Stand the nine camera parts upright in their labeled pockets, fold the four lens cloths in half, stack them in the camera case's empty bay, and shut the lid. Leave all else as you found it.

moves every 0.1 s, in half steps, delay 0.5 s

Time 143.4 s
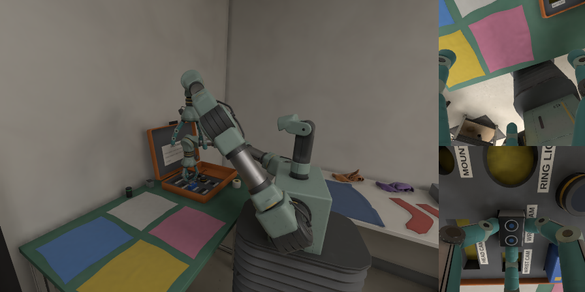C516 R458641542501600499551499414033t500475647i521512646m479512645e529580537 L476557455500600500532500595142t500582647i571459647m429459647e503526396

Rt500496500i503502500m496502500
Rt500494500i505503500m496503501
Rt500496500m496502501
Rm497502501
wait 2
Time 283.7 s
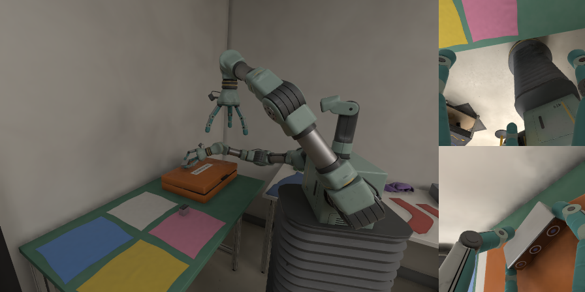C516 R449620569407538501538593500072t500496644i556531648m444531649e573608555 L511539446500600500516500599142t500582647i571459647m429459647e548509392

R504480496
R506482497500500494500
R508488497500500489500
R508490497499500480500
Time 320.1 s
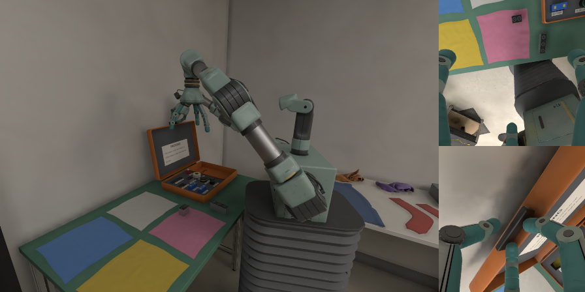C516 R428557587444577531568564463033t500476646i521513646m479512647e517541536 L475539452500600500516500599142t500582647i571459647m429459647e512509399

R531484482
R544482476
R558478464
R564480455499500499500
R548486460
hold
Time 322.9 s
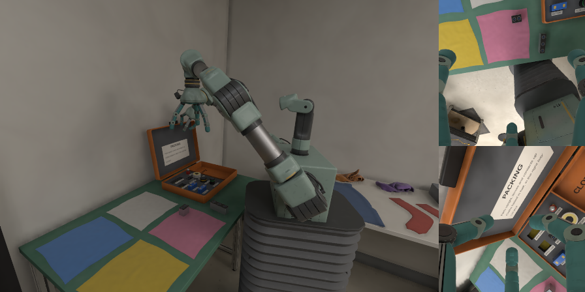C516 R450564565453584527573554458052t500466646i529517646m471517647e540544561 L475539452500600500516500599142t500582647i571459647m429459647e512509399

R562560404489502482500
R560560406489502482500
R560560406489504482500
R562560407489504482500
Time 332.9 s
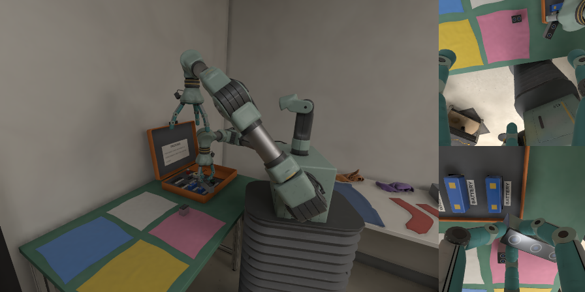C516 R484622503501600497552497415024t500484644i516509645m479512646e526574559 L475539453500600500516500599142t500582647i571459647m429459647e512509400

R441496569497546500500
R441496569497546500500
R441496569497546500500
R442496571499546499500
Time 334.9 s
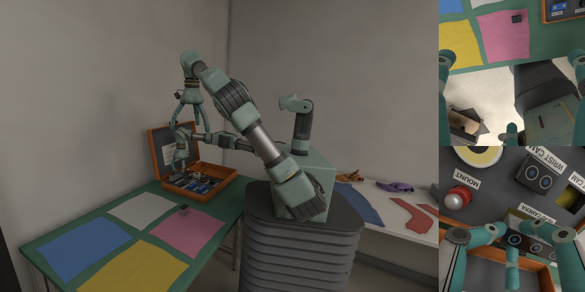C516 R443634552497600492451492413024t500484645i517510646m479513646e515579548 L475539453500600500516500599142t500582647i571459647m429459647e512509399

R506496497501500501500t501507497i477495488m524492488
R507498496503500503500t501506497
R508500494t501506497
R508500494504500504500t501506497m525492487
Rt501506497
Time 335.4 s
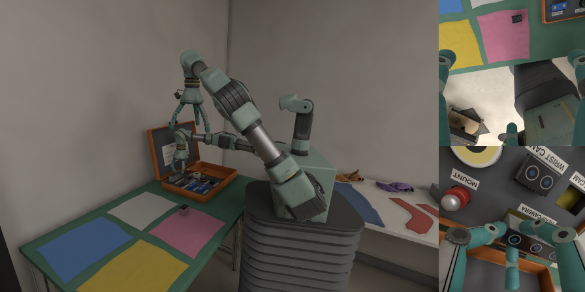C516 R443634552497600492451492413024t500484645i516510646m479513646e515580548 L475539452500600500516500599142t500582647i571459647m429459647e512509399

R504498496t501506498i476495488
Rt501506498
Rt501506498
R504496496t501506497i476495487
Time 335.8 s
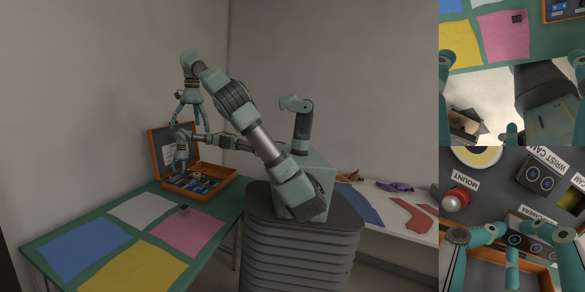C516 R443635551496600494451492413024t500484645i516510646m479513646e516580550 L475539452500600500516500599142t500582647i571459647m429459647e512509399

Rt501506497
Rt501506497
Rt501506497
R503496497501500499500t501505497
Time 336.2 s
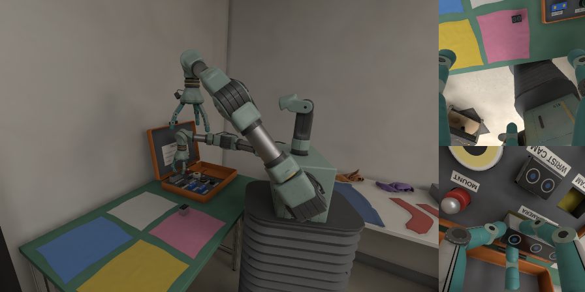C516 R444635551495600495451493413024t500484645i517510646m479513646e518581551 L475539453500600500516500599142t500582647i571459647m429459647e512509399

R503498497501500496500t501505497
Rt501505498
R503498497498500496500t501505498
R503498497t501505498m525493487
Rt501505498
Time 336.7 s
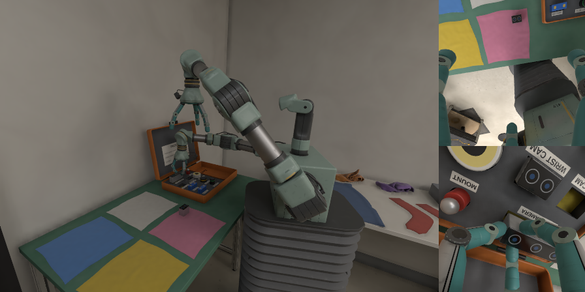C516 R444635551495600495451493413024t500484645i517510646m479513646e518581551 L475539453500600500516500599142t500582647i571459647m429459647e512509399

R504500496t501505498
R504504496t501505498
R504506496t501505498
R503508497t501505498
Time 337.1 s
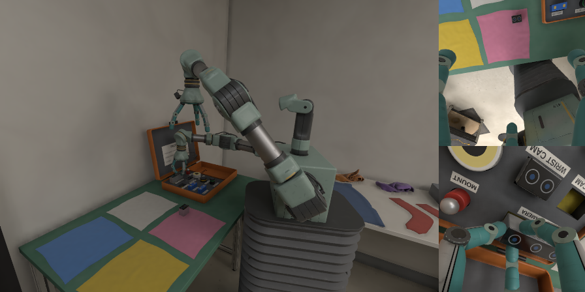C516 R444636551497600495451495413024t500483644i517510646m479513646e516580550 L475539452500600500516500599142t500582647i571459647m429459647e512509399

R503510497t501505498i475496487
R503512497t501505498
R503512497t501505498
R503510497t501505498
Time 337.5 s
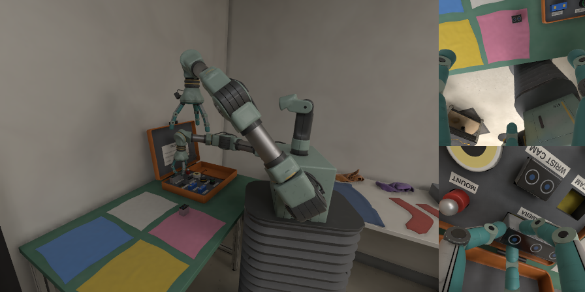C516 R444636551498600495451494413024t500483644i517510646m479513646e516581549 L475539453500600500516500599142t500582647i571459647m429459647e512509399

R504508498t501504499
R506506497t501504499
R506504497t501504498
Rt501505498
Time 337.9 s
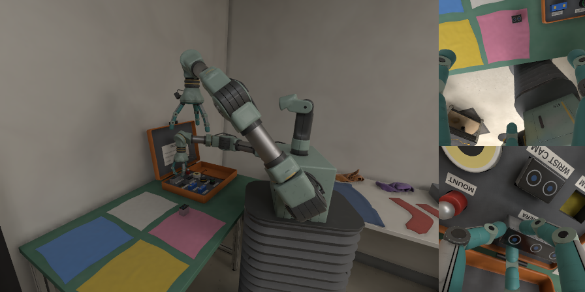C516 R444639551498600495451494413024t500483644i516510646m479513646e516582549 L475539452500600500516500599142t500582647i571459647m429459647e512509399

R503498497t501504498
Rt501504499
Rt501504499
Rt501504498
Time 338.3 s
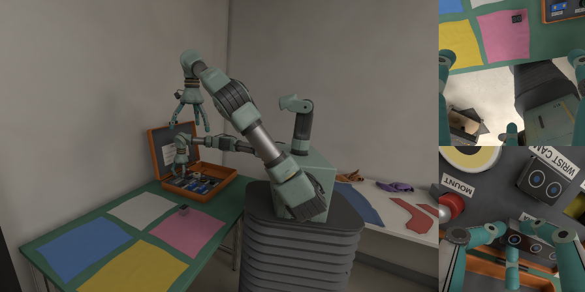C516 R444641551498600495451494413024t500483645i516510646m479513646e516583549 L475539452500600500516500599142t500582647i571459647m429459647e512509399

Rt501504498
Rt501504498
Rt501504499
Rt501504499
Rt501504498
R506496497t501504498
Rt501504498
Rt501504499
Rt501504499
Rt501504498
Rt501504498
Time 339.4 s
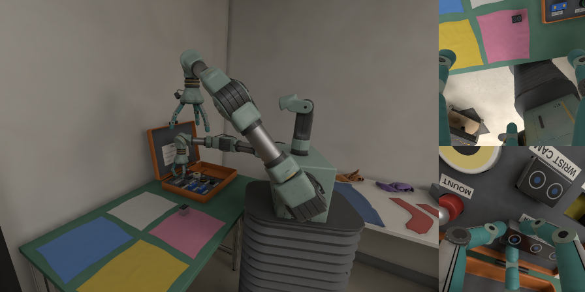C516 R444641551498600495451494413024t500483645i517510646m479513646e516584549 L475539452500600500516500599142t500582647i571459647m429459647e512509399

R503498497t501502499i488496494m513496495
Rt500500501i499500500m501500500
Rt500498500i501501500m499501500
Rt500497500i502502500m498501500
Rt500496500i502502500m497502500
Rt500491501i506504500m494503500
Rt500491501i506504500m495503500
Rm498501500
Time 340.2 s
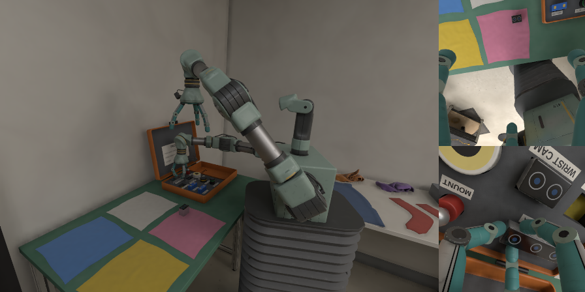C516 R444641551497600495451494413027t500482646i518510646m478513646e516584549 L475539452500600500516500599142t500582647i571459647m429459647e512509399

Rt500497500m502499500
hold
Rt500499500
hold
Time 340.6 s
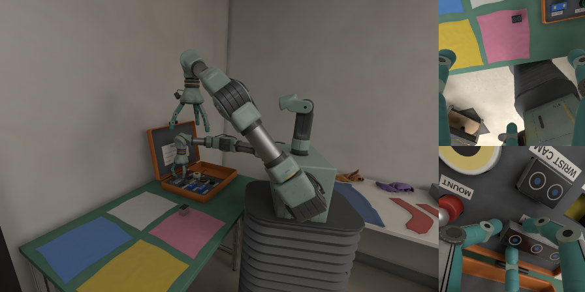C516 R444642551498600495451494413038t500475646i522513646m473515646e516584549 L475539452500600500516500599142t500582647i571459647m429459647e512509399

hold
R503492497
R503486497
R503478497
R504470496501500499500
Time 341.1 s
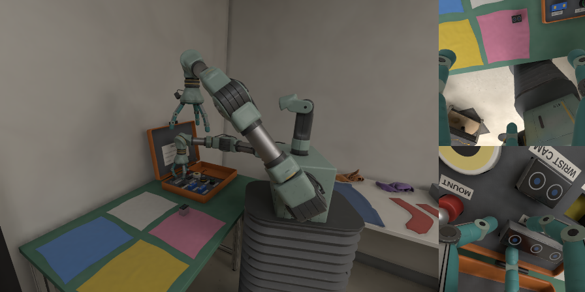C516 R444642551498600495451494413043t500470646i525515646m474515646e516584549 L475539452500600500516500599142t500582647i571459647m429459647e512509399

R504464496
R504460496
R503468497
hold
hold
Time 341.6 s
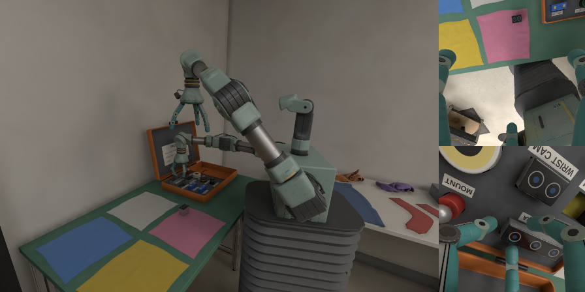C516 R444640551497600495451494413043t500470646i525515646m474515646e516583549 L475539452500600500516500599142t500582647i571459647m429459647e512509399

hold
hold
R511476488t500493500i507503500m494504500
R518458475
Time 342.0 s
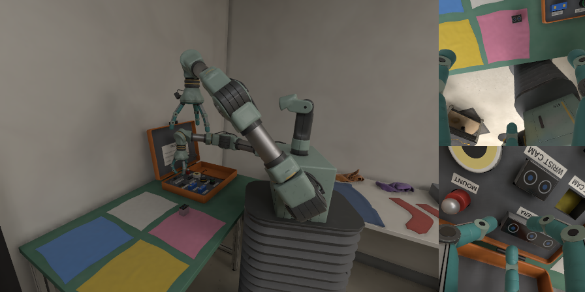C516 R444634551498600495451495413043t500470646i525515646m474515646e516579549 L475539452500600500516500599142t500582647i571459647m429459647e512509399

R525454452
R527468430
R527482410503500500500
R528492397
R529496387
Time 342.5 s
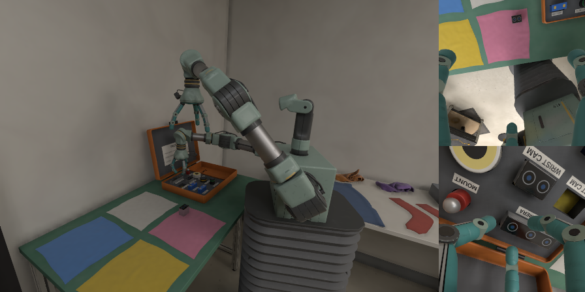C516 R444633550498600495451495413050t500467646i528516646m471517646e516579549 L475539453500600500516500599142t500582647i571459647m429459647e512509399

R530496380501498499500
R531496376e475516474
R531498376e472520466
R531498373501500499500
